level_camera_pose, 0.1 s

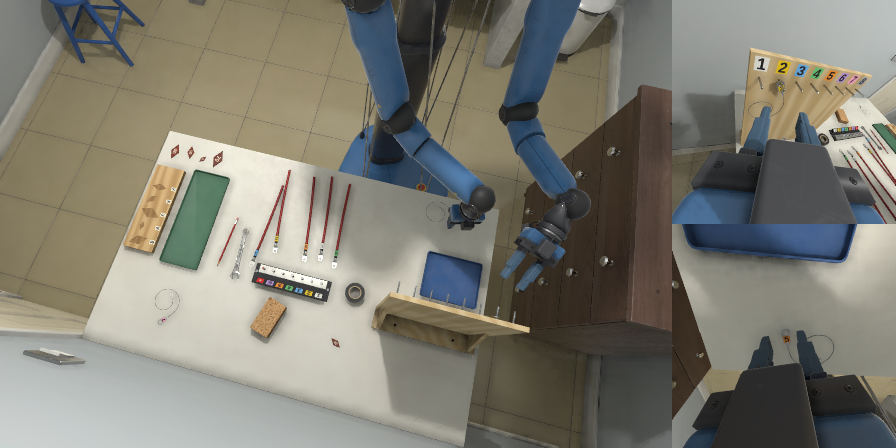R 393 1251 386, 0 100 0, -100 0 -1, 36. L 430 969 159, -58 31 -75, -81 -16 56, 38. Base. Camera 2101, 0 96 29, 100 0 0
R598813347500600500400500499036 L608742290442531425419484556038 B500500500

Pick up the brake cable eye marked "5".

R598815346500600500400500499036 L607742290442531425419484556038
